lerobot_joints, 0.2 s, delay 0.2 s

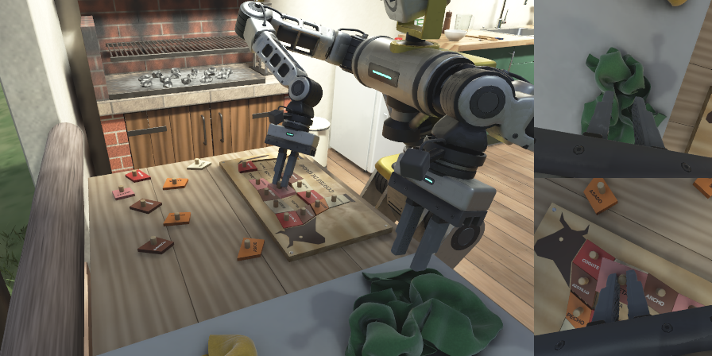R joints 109 19 -115 129 -117 57 74, 352 13 81, 37 28 -89, 70 -71 7, 11. L joints 130 103 -108 128 -92 100 34, 314 420 174, 25 4 -97, 15 -99 0, 25. Torso joints 389. Base. Camera 613 746 498, -26 -84 -47, -95 30 0
{"right_j1.pos": 109.3, "right_j2.pos": 18.8, "right_j3.pos": -115.3, "right_j4.pos": 128.8, "right_j5.pos": -117.4, "right_j6.pos": 57.3, "right_j7.pos": 74.5, "right_grip.pos": 10, "left_j1.pos": 129.5, "left_j2.pos": 102.9, "left_j3.pos": -107.8, "left_j4.pos": 127.7, "left_j5.pos": -92.2, "left_j6.pos": 99.8, "left_j7.pos": 33.5, "left_grip.pos": 22, "t1.pos": 389.4, "forward.pos": 0.0, "left.pos": 0.0, "turn_left.pos": 0.0}

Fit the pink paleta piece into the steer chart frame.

{"right_j1.pos": 104.5, "right_j2.pos": 17.1, "right_j3.pos": -118.3, "right_j4.pos": 135.2, "right_j5.pos": -129.0, "right_j6.pos": 61.9, "right_j7.pos": 85.2, "right_grip.pos": 7, "left_j1.pos": 129.6, "left_j2.pos": 102.9, "left_j3.pos": -107.7, "left_j4.pos": 127.7, "left_j5.pos": -92.2, "left_j6.pos": 99.9, "left_j7.pos": 33.6, "left_grip.pos": 22, "t1.pos": 388.4, "forward.pos": -0.1, "left.pos": 0.0, "turn_left.pos": 0.0}
